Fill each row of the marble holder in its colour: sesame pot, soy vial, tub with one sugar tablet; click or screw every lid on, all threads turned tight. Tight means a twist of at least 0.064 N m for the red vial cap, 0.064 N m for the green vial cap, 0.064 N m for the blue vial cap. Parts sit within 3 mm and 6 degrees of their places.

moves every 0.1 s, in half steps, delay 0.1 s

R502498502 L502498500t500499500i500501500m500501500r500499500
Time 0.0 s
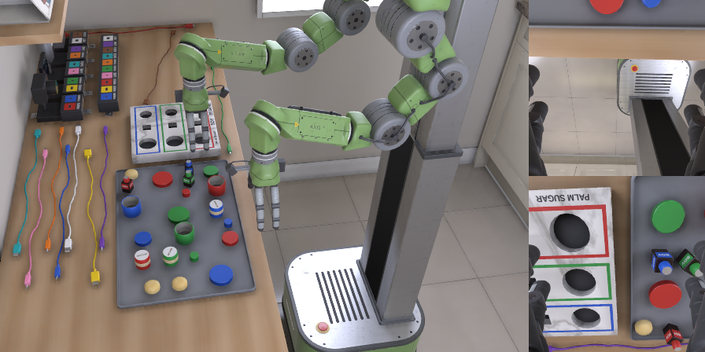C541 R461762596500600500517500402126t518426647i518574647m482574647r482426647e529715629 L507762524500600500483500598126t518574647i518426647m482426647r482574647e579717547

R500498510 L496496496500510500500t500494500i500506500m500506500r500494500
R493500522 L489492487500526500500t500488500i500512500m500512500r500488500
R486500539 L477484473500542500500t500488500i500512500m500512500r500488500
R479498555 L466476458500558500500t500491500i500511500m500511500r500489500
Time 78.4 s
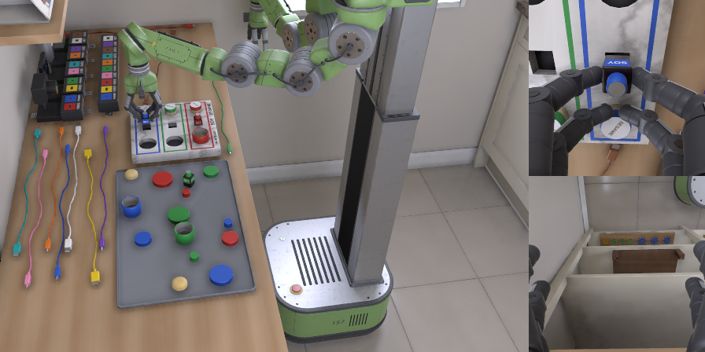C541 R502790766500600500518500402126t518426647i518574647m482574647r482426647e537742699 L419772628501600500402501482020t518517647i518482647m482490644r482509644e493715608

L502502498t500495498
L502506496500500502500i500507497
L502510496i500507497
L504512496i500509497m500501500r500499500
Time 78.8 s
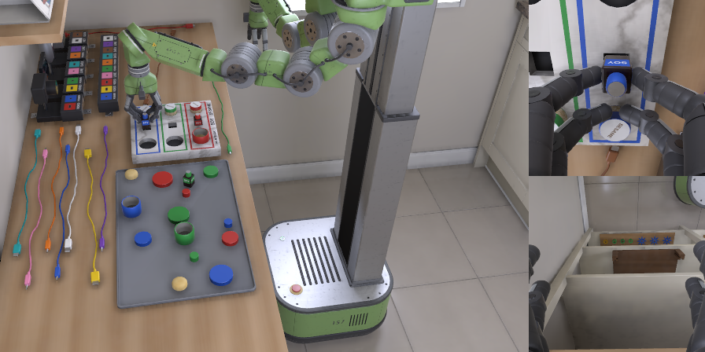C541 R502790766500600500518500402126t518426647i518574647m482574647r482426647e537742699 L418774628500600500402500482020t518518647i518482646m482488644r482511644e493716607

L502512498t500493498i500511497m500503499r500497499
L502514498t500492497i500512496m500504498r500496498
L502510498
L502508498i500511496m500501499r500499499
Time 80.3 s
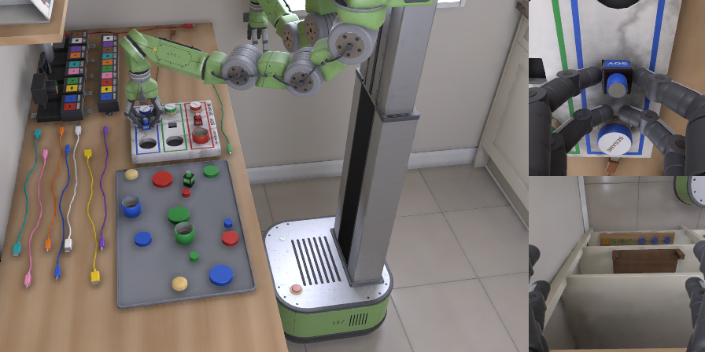C541 R502790766500600500518500402126t518426647i518574647m482574647r482426647e537742699 L418778628500600500402500482025t518520646i518479646m482489643r482510643e493717607

Li500491500m500484503r500517503
Li500495500m500489502r500512502
Lt500501500m500494501
hold
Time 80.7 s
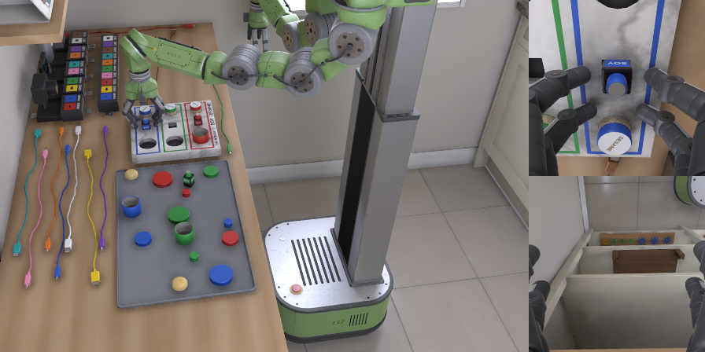C541 R502790766500600500518500402126t518426647i518574647m482574647r482426647e537742699 L418777628500600500402500482045t518531646i518470646m482473646r482527646e493717607

L502492498m500498500r500502500
L502482498
L506468494500494500500
L511454486500486500500
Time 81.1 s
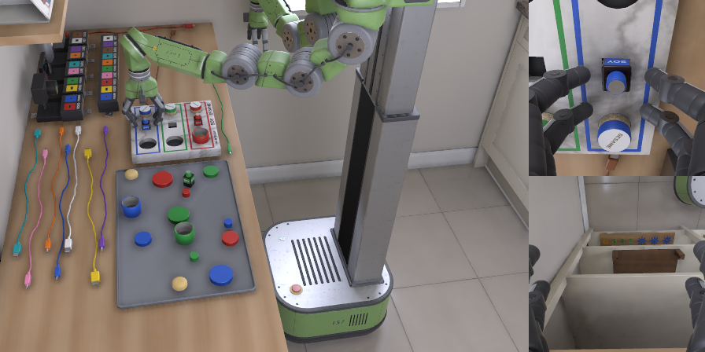C541 R502790766500600500518500402126t518426647i518574647m482574647r482426647e537742699 L418775628500600500402500481045t518531647i518469646m482469647r482531647e493716607

L522454467500476500500
L539468438500468500500
L552482416500464498500
L556490409500462498500
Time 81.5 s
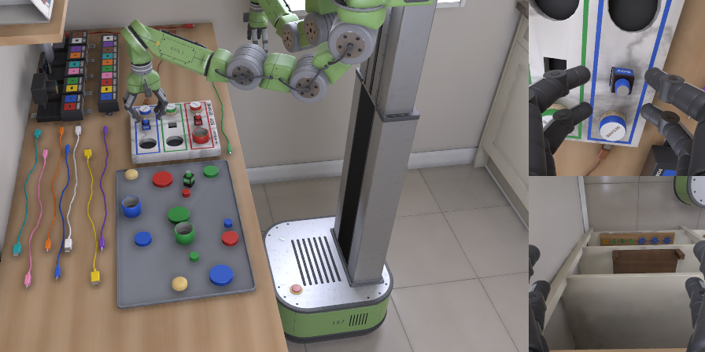C541 R502790766500600500518500402126t518426647i518574647m482574647r482426647e537742699 L422768621499600500406499466045t518531647i518469646m482469647r482531647e498716603

L556496407500462498500
L556500409500462498500
L554500410500462498500
L554500408498462498500
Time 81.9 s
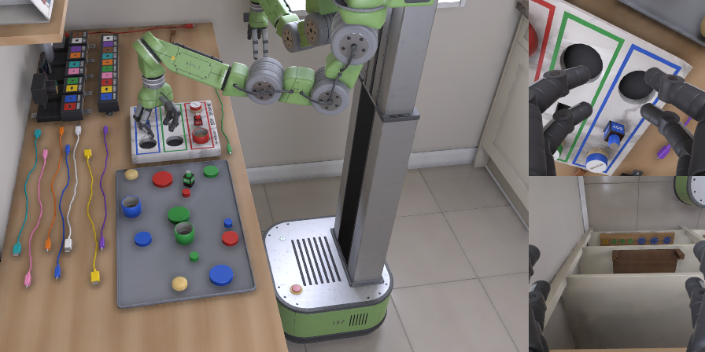C541 R502790766500600500518500402126t518426647i518574647m482574647r482426647e537742699 L435766599499600500421500438045t518531647i518469646m482469647r482531647e512720592

L556502409498462498500
L556502409500462498500
L552504416500462498500
L543506430500462498500
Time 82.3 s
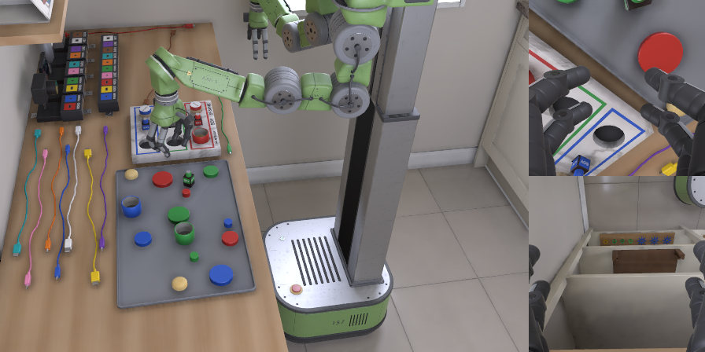C541 R502790766500600500518500402126t518426647i518574647m482574647r482426647e537742699 L446766580499600500442500419045t518531647i518469646m482469647r482531647e523722585

L532506449498466498500e521510485
L522506467498472500500
L513506481500482500500
L504502492500492500500
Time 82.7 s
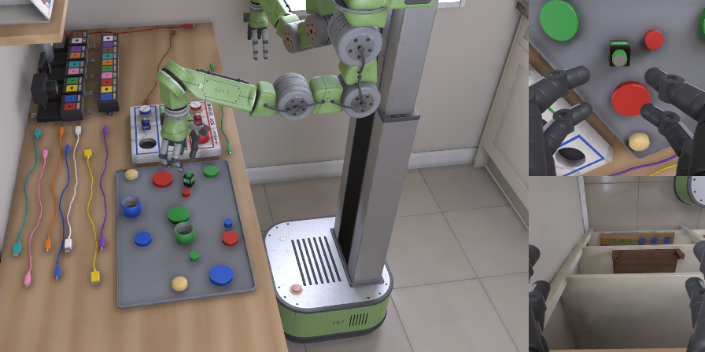C541 R502790766500600500518500402126t518426647i518574647m482574647r482426647e537743699 L452768570500600500462500407045t518531647i518469646m482469647r482531647e526723583

hold
L502500500
hold
hold
L504528500500504500500t500497500i500502500m500503500r500497500
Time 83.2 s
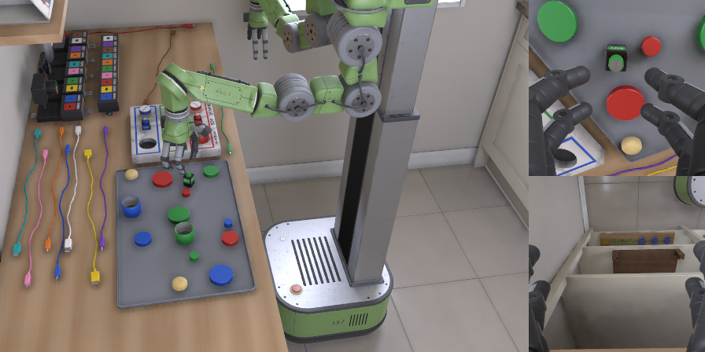C541 R502790766500600500518500402126t518426647i518574647m482574647r482426647e537743699 L452768569500600500464500407045t518531647i518469646m482469647r482531647e526723583

L504556500500506500500t500492500i500508500m500508500r500492500
L502558500t500488500i500512500m500512500r500488500
L502542500t500488500i500512500m500512500r500488500
L502524500500500500500t500497499i500504499m500504499r500496499
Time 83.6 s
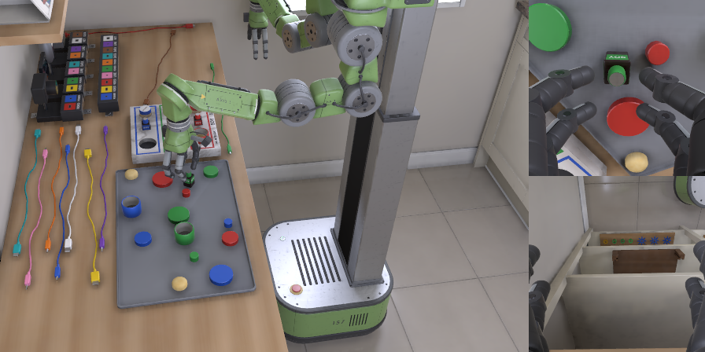C541 R502790766500600500518500402126t518426647i518574647m482574647r482426647e537743699 L452778570500600500462500408028t518522647i518477646m482477647r482523647e527729583

L502512500t500489497i500515495m500516495r500484495
Lt500482492i500526488m500526488r500474488
Lt500476489i500532484m500531484r500468484
Lt500478490m500521489r500479489
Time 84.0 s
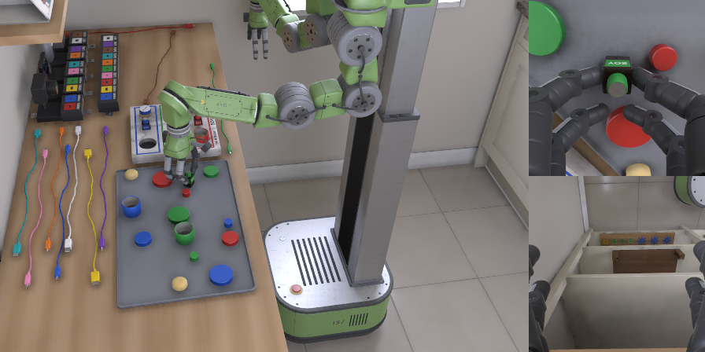C541 R502790766500600500518500402126t518426647i518574647m482574647r482426647e537743699 L452781570500600500462500408018t518517646i518483645m482494641r482506641e527730583

Lt500480491i500528487m500516492r500485492
Lt500482492i500526489m500513494r500488494
L502498498500502500500t500484493i500524490m500511495r500489495
L502488498500508500500t500485494i500522491m500509496r500491496
L502478502500514500500t500486495i500521492m500508497r500492497
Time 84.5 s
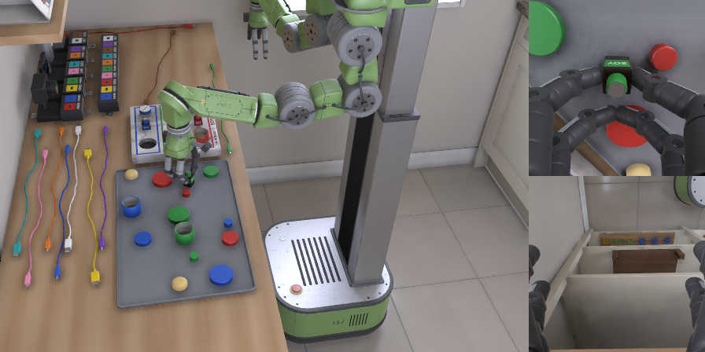C541 R502790766500600500518500402126t518426647i518574647m482574647r482426647e537743699 L452781570501600500461500408018t518516646i518482645m482495642r482505641e527730583

L499468518500524500500t500487495i500520493m500507497r500493497
L494464536500530500500t500487495i500518493m500506497r500494497
L487466561500532500500t500488496i500517494m500505498r500495498
L480474581500532500500t500489496i500515495m500503499r500497499
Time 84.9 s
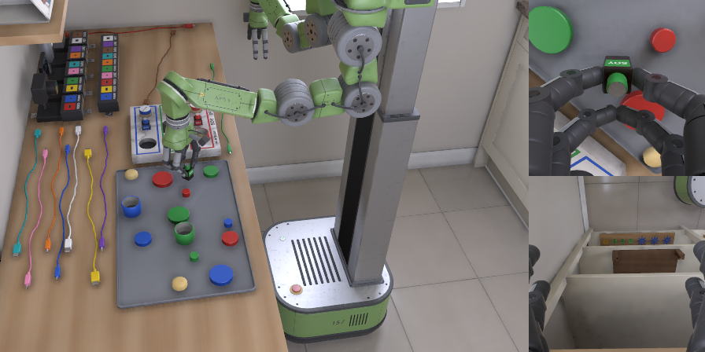C541 R502790766500600500518500402126t518426647i518574647m482574647r482426647e537743699 L451774575500600499444500417018t518517646i518483646m482494642r482506642e525727585

L478484591500532500500t500490496i500514495m500502499r500498499
L480490593502532500500t500491497i500513496m500501500r500499500
L480494593502532500500t500492497i500511496m500500501r500501500
L480496591502534500500m500499500
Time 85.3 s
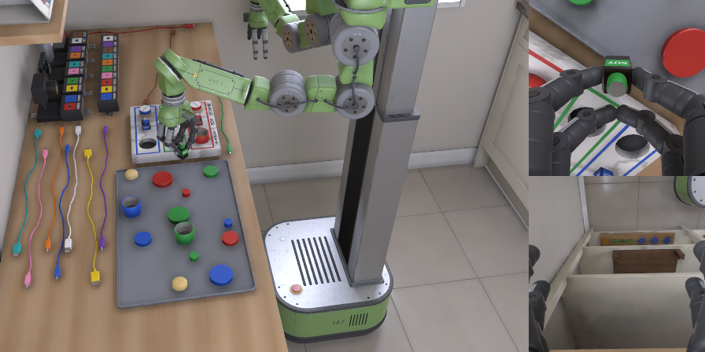C541 R502790766500600500518500402126t518426647i518574647m482574647r482426647e537743699 L446771595501600499426500433019t518517646i518482646m482493643r482507643e521724592

L480498591502532502500t500493497i500510496m500499500r500501500
L480498591502532502500t500493498i500509497r500501501
L480498591500532500500i500510497
L480498587500532500500t500492497i500511496m500501499r500499499
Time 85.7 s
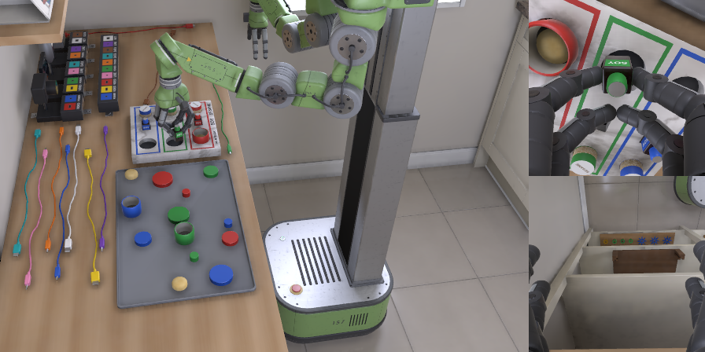C541 R502790766500600500518500402126t518426647i518574647m482574647r482426647e537743699 L442771616500600499412500453019t518517646i518482646m482492643r482508643e514723600

L483500573502532502500r500498499
L487504557502532502500m500501500r500499499
L494506534502526502500m500500501
L499508516502520500500m500501500r500499500
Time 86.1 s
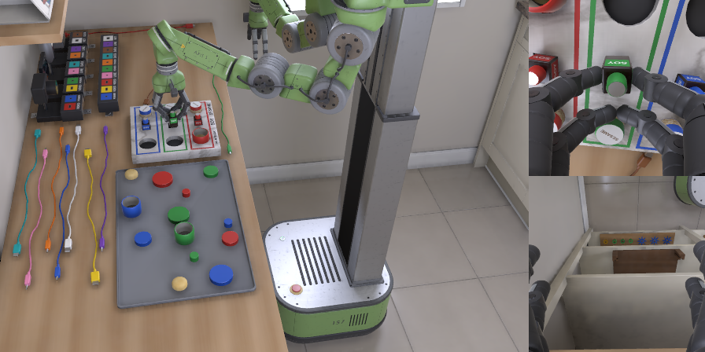C541 R502790766500600500518500402126t518426647i518574647m482574647r482426647e537743699 L438771630500600499404500473019t518517646i518482646m482493642r482508643e510722606

hold
L502500500
L502498498500500502500
Lm500499500r500501500
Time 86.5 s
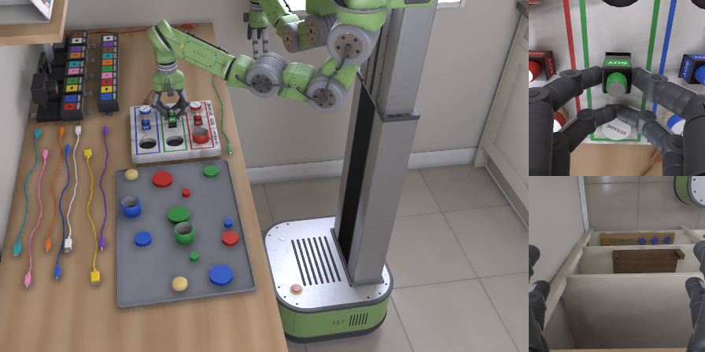C541 R502790766500600500518500402126t518426647i518574647m482574647r482426647e537743699 L438772632500600500402500481019t518517646i518482646m482493643r482507643e510722607

Li500510497
Lt500493497
L502502496
L500504496t500492497i500512496m500501500r500499500
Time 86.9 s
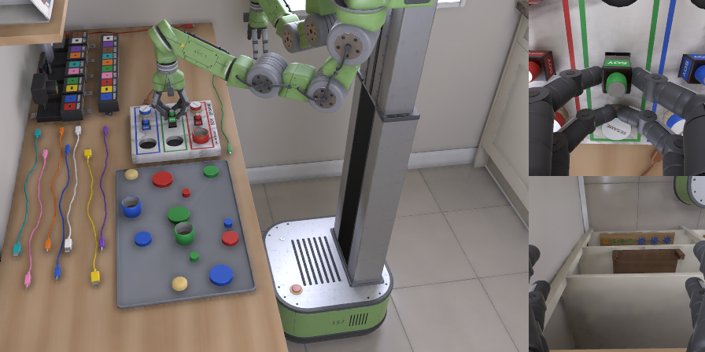C541 R502790766500600500518500402126t518426647i518574647m482574647r482426647e537743699 L438773632500600499402500482019t518517646i518482646m482492643r482508643e510723607

L500508496t500491497i500513495m500503499r500497499
L502512498t500490497i500514495m500504499r500496499
L504516498
L502514498t500491497m500502499r500498499
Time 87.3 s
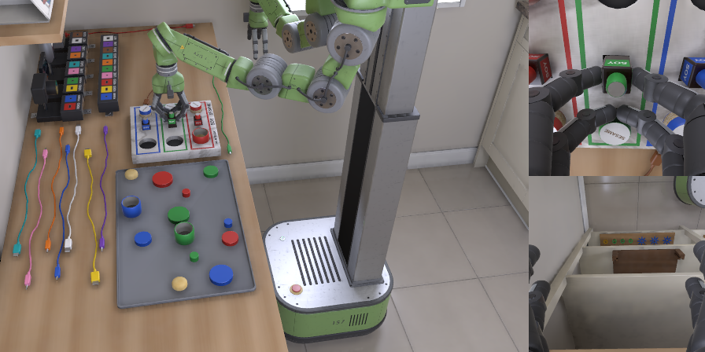C541 R502790766500600500518500402126t518426647i518574647m482574647r482426647e537743699 L438775632500600500402500481019t518517646i518482646m482493643r482507643e510724607

L502510498t500492497i500512496m500500499r500499500
L502508498t500493498i500510497m500498501r500502501
Lt500494498i500508497m500497501r500503501
hold
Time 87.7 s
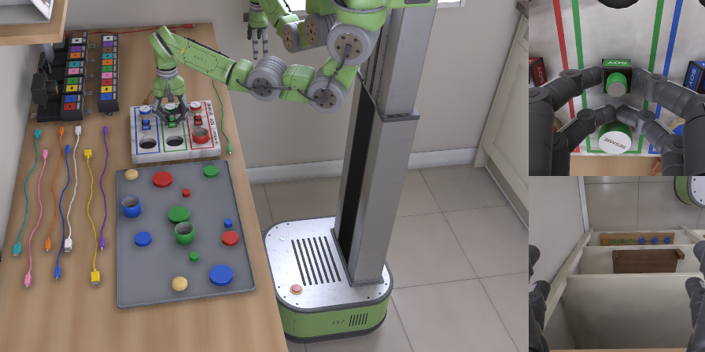C541 R502790766500600500518500402126t518426647i518574647m482574647r482426647e537743699 L438777632500600499402500482019t518517647i518482646m482492643r482508643e510725606

Lt500495498i500508498m500498501
hold
Lt500496498i500506498
Lt500498500i500502500m500501500
L502498498t500501500i500499500m500500499
Lt500501500m500499500r500501500
Lt500502500i500498500m500498500r500502500
Lt500502500i500498500m500497500r500503500
Lt500505500i500494500m500491501r500509501
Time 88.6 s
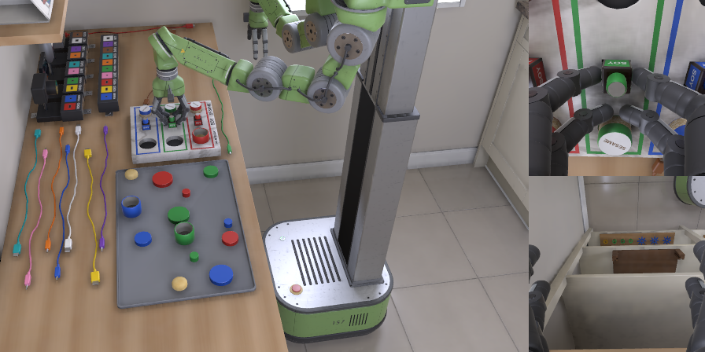C541 R502790766500600500518500402126t518426647i518574647m482574647r482426647e537743699 L438777632500600499402500482024t518520647i518479647m482489644r482511644e510725606

Lt500510500i500489500m500484502r500516502
Lt500515500i500484500m500479502r500521502
Lt500515500i500485500m500480502r500520502
Li500491500m500486501r500514501
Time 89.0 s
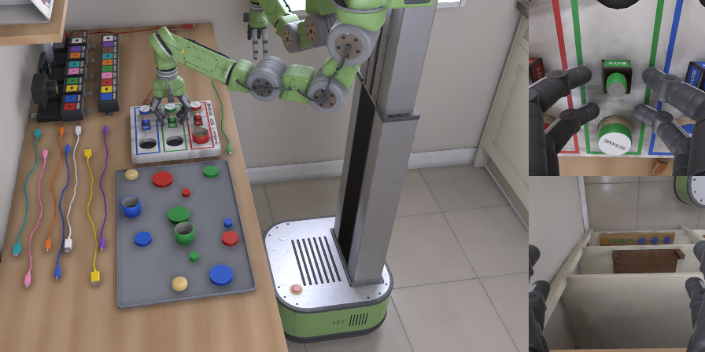C541 R502790766500600500518500402126t518426647i518574647m482574647r482426647e537743699 L438777632500600499402500482052t518534647i518465647m482470646r482530646e510725606

hold
Lm500496500r500504500
hold
L502496498
L502488498
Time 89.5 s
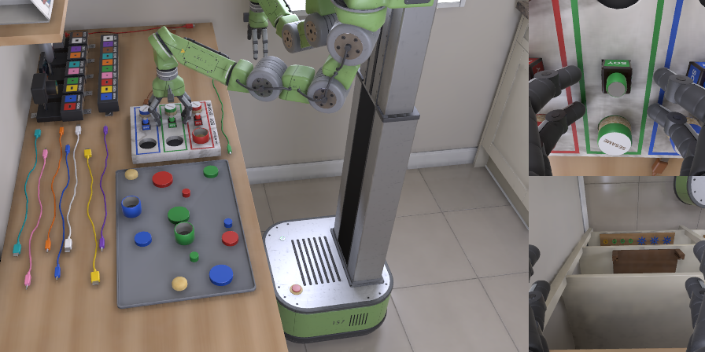C541 R502790766500600500518500402126t518426647i518574647m482574647r482426647e537743699 L438777632500600499402500482061t518539647i518462647m482462647r482538647e510725606

L502476496502496500500e498494500
L503460488502482500500e494488496
Re500500500 L499450474500468500500e494474492
L493458442500450500500
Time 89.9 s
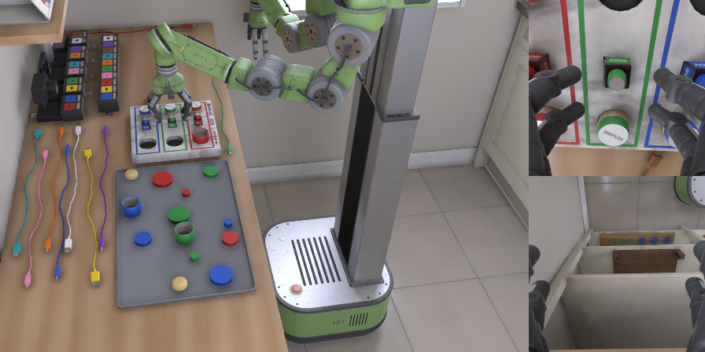C541 R502790766500600500518500402126t518426647i518574647m482574647r482426647e537743699 L437771630500600500404500473061t518539647i518462647m482462646r482538647e510722605

L488476409500436500500
L485490393500428500500
L485494391500428500500
L485496393498430500500
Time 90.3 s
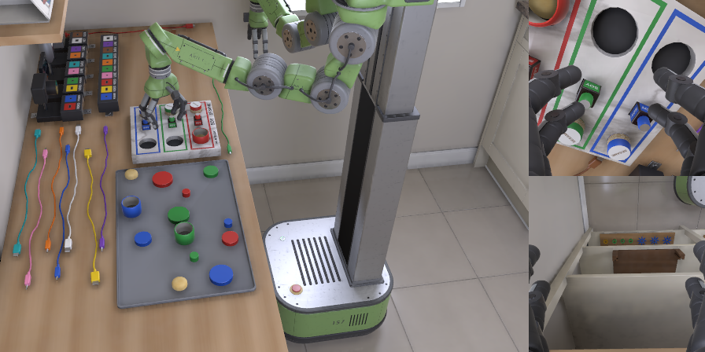C541 R502790766500600500518500402126t518426647i518574647m482574647r482426647e537743699 L435767614500600500423500436061t518539647i518462647m482462646r482538647e509719599

L485498393498430500500
L485498395500428500500
L487498393500428500500
L487498393498430500500
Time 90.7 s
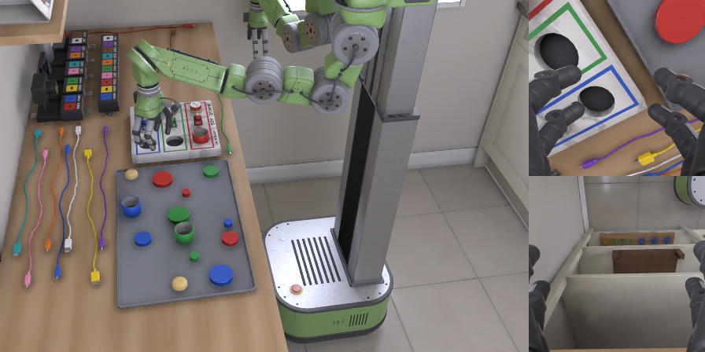C541 R502790766500600500518500402126t518426647i518574647m482574647r482426647e537743699 L430766588500600500473501404061t518539647i518462647m482462646r482538647e506715587

L487500393498430500500
L485500393500430500500
Re500498500 L485498393500430502500e474496451
L485500395498430502500e474498451
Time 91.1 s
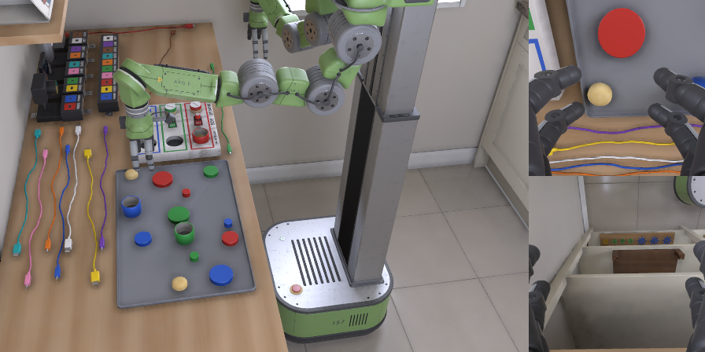C541 R502790766500600500518500402126t518426647i518574647m482574647r482426647e537742699 L426766565501600501525500403061t518539647i518462647m482462646r482538647e501711577

L487504397498428500500
L488506411498428500500
L491512432498432502500
L496516458498444502500
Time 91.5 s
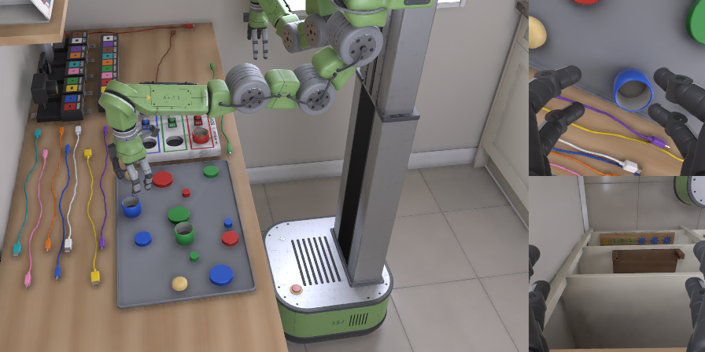C541 R502790766500600500518500402126t518426647i518574647m482574647r482426647e537743699 L423768545501600500571500430061t518539647i518462647m482462646r482538647e496707567

L499516478498458502500
L500510492498476502500
L502502498
L502498500500500500500
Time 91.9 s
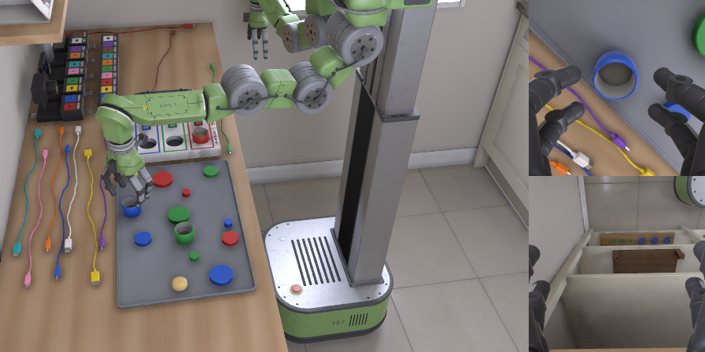C541 R502790766500600500518500402126t518426647i518574647m482574647r482426647e537743699 L422771540500600500587500452061t518539647i518462647m482462646r482538647e495707566

hold
hold
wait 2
L502498502
hold
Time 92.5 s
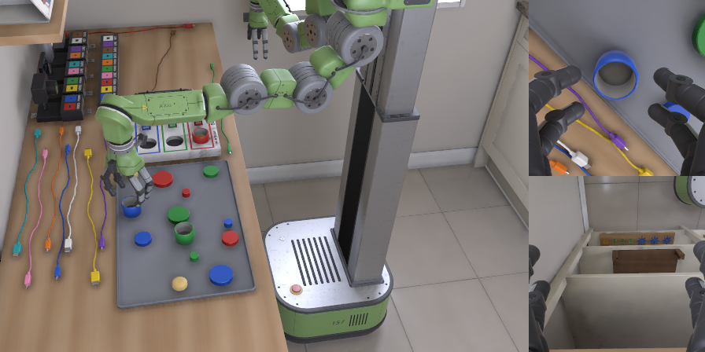C541 R502790766500600500518500402126t518426647i518574647m482574647r482426647e537743699 L422771540500600500587500451061t518539647i518462647m482462646r482538647e495707565

L502500502
hold
hold
hold
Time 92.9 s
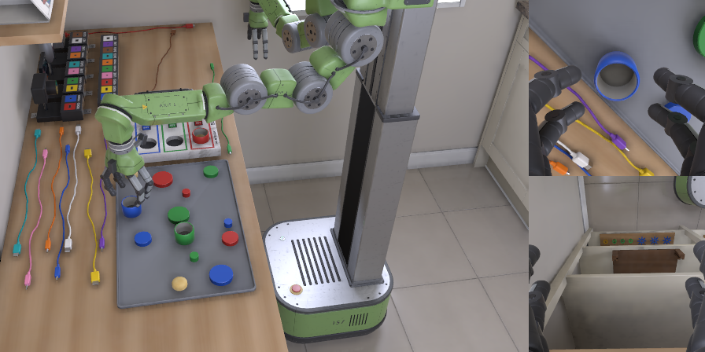C541 R502790766500600500518500402126t518426647i518574647m482574647r482426647e537743699 L422771540500600500587500451061t518539647i518462647m482462646r482538647e495707566

L504514500t500495500i500505500m500505500r500495500e500516500
L504532500
L502540500t500495500i500505500m500505500r500495500
L500534498t500495500i500505500m500505500r500495500
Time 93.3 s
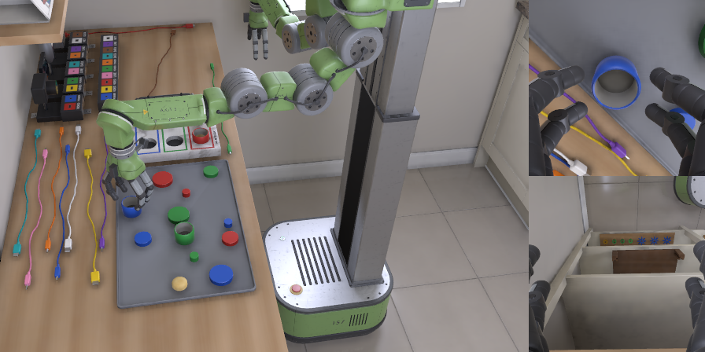C541 R502790766500600500518500402126t518426647i518574647m482574647r482426647e537743699 L422777540501600500587499451052t518534647i518466647m482466647r482534647e495711566

L502524498t500495500i500505500m500505500r500495500
L502510500t500495500i500505500m500505500r500495500
L504504500t500494500i500506500m500505500r500495500
Lt500494500i500506500m500505500r500495500
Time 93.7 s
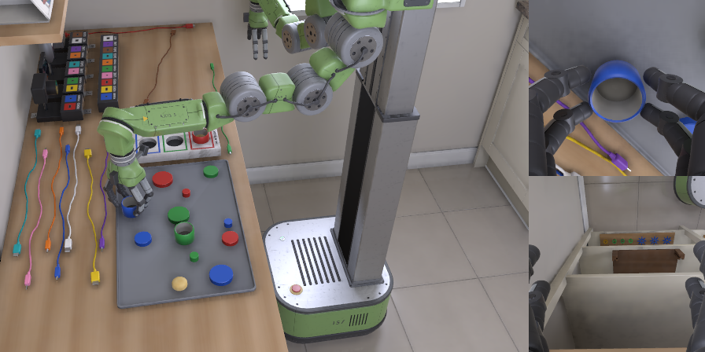C541 R502790766500600500518500402126t518426647i518574647m482574647r482426647e537743699 L422780540501600500587499451041t518528647i518471647m482471647r482529647e494712566

Lt500494500i500506500m500505500r500495500
Lt500494500i500506500m500505500r500495500
L502498500t500494500i500506500m500505500r500495500
L502496500t500498500i500502500m500501500r500499500
L502488500t500493497i500511496m500510497r500490497
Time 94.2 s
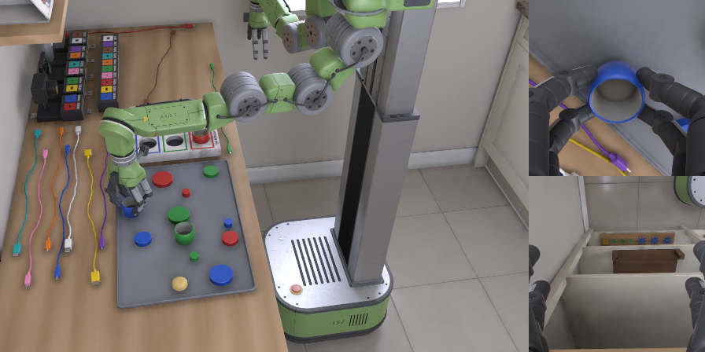C541 R502790766500600500518500402126t518426647i518574647m482574647r482426647e537743699 L422780540500600500587500451031t518523648i518476648m482475647r482525647e495712566

L502478504t500486494i500520492m500520493r500481493
L503468520500502500500t500481492i500527489m500526490r500475490
L504462540500504500500i500525490
L505468564500504500500t500486495i500521492m500521493r500480493
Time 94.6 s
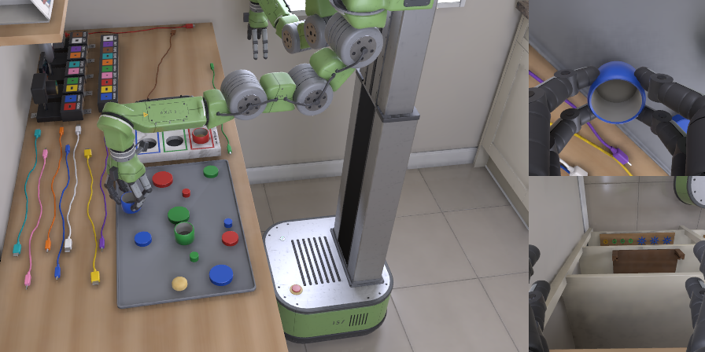C541 R502790766500600500518500402126t518426647i518574647m482574647r482426647e537743699 L422775543500600500587500450027t519521646i518478646m482477646r482523646e496710568

L504476586t499484494i500523491m500523491r500478492
L503484596500502500500i500525490m500524491r500477491
L503490598502502500500t499483494
L503496596502504498500
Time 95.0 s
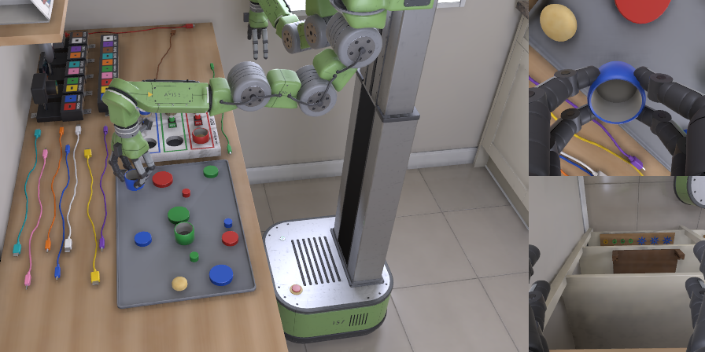C541 R502790766500600500518500402126t518426647i518574647m482574647r482426647e537743699 L422771559500600499586500449027t519521646i518478646m482477646r482523646e498710575

L503498596t500485495i500522492m500522492r500479493
L503498596500504500500t500489496i500517494m500517494r500484495
L505498596
L504498594502502500500
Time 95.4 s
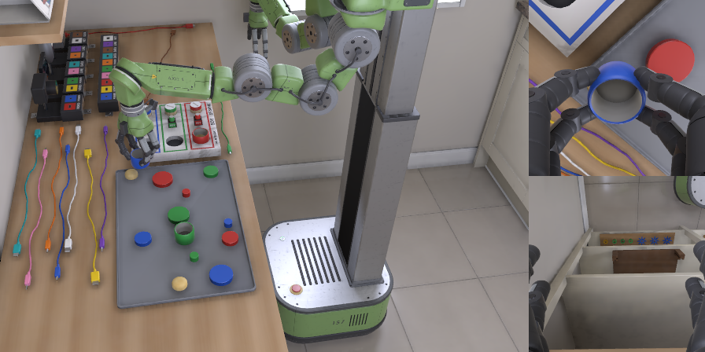C541 R502790766500600500518500402126t518426647i518574647m482574647r482426647e537743699 L423770583500600499584500446027t519521646i518478646m482477646r482523646e500710587

L504500590502502500500
L502500576502504500500
L503504560
L504506536500502500500
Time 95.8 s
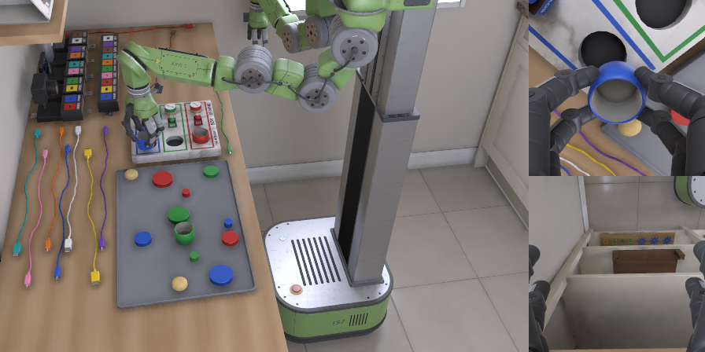C541 R502790766500600500518500402126t518426647i518574647m482574647r482426647e537743699 L423771601500600500583500445027t519521646i518478646m482477646r482523646e500709595

L503508518500502500500
hold
hold
hold
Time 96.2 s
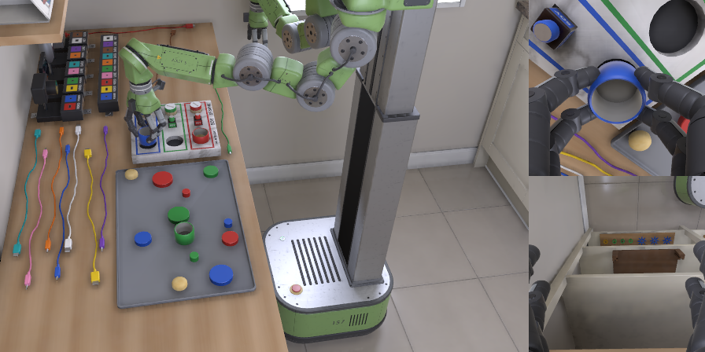C541 R502790766500600500518500402126t518426647i518574647m482574647r482426647e537743699 L423772605500600500583499444027t519521646i518478646m482477646r482523646e500710596

L502500498
hold
L502504498
L500508498e498512500
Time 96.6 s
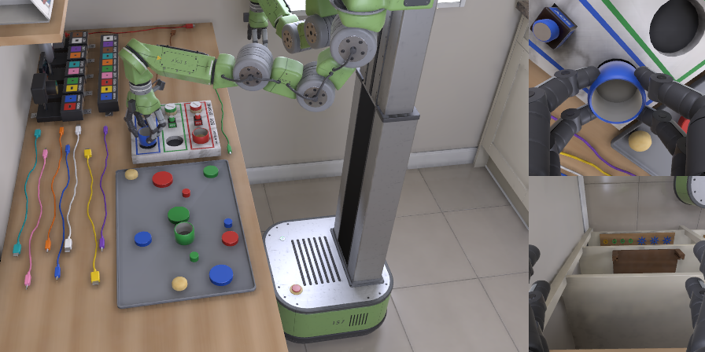C541 R502790766500600500518500402126t518426647i518574647m482574647r482426647e537743699 L423772605500600500583500444027t519521646i518478646m482477646r482523646e500710596

L500512498
L498510496
L502506496
L506502494
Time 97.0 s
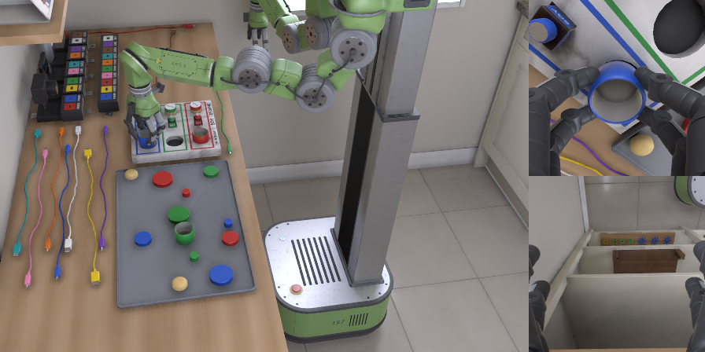C541 R502790766500600500518500402126t518426647i518574647m482574647r482426647e537743699 L423775605500600500583499444027t519522646i518478646m482477646r482523646e500712596

L508502498t499488496i501517494m501516494r501483494
L508500502i501517494m501516494r501483494
L504500504i501517494m501516494r501483494
L500502504i501517494m501517495r501484495
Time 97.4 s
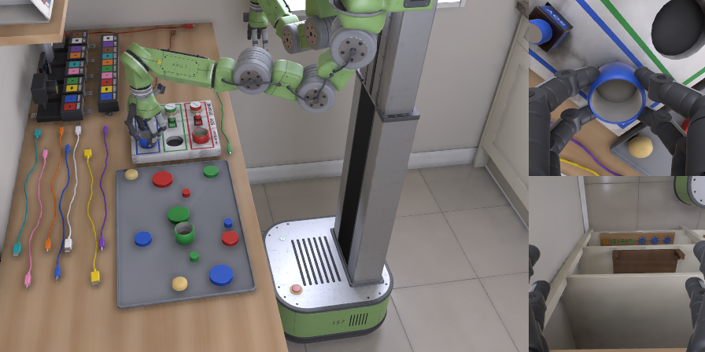C541 R502790766500600500518500402126t518426647i518574647m482574647r482426647e537744699 L423775605500600500583500444027t519521646i518478646m482477646r482523646e500712596

L500506500i501517494m501517495r501484495
L502510498i501517494m501517495r501484495
L502508496i501517494m501517495r501484495
L502506496i501517494m501517494r501484494
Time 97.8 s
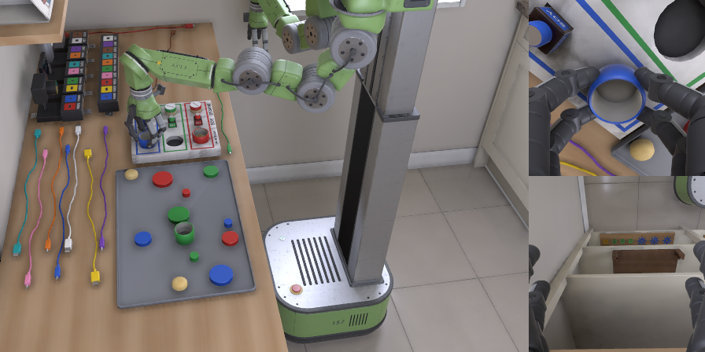C541 R502790766500600500518500402126t518426647i518574647m482574647r482426647e537744699 L423777605500600500583499444027t519521646i518478646m482477646r482523646e500713596

L502504498i501517494m501517494r501484494
Li501517494m501517494r501484494
Li501517494m501517495r501484495
Li501517494m501517495r501484495
Lt499491497i501513496m501513496r501487496
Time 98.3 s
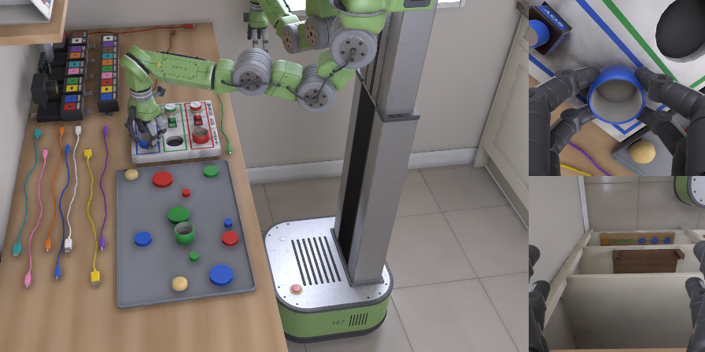C541 R502790766500600500518500402126t518426647i518574647m482574647r482426647e537744699 L423778605500600500583500444029t519522646i518477646m482476646r482524646e500713596

Lt500497499i500505499m500504499r500496499
Lt500501500i500499500m500499500r500501500
Lt500501500i500499500m500499500r500501500e500508500
Lt500502500i500498500m500498500r500502500
Lt500502500i500498500m500498500r500502500
L502498498t500506500i500494500m500495500r500506500
Lt500512500i500487500m500487500r500512500
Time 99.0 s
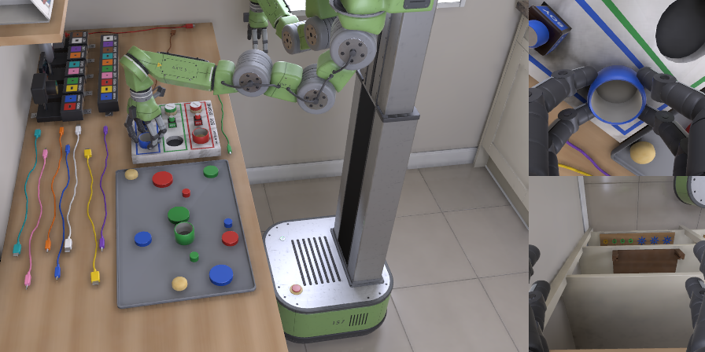C541 R502790766500600500518500402126t518426647i518574647m482574647r482426647e536744699 L423778605500600500583500444033t519524646i518475646m482474646r482526646e500714596

Lt500513500i500482499m500487500r500513500
Li500487500m500491500r500508500
Li500494500
Li500500501
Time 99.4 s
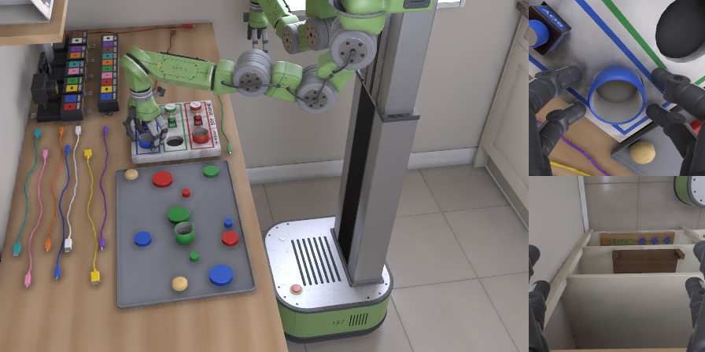C541 R502790766500600500518500402126t518426647i518574647m482574647r482426647e536744699 L423778605500600500583500444062t519538646i518460646m482462646r482538646e500714596

L502496498i500502500
L502488498
L504476496
L509464484500498500500
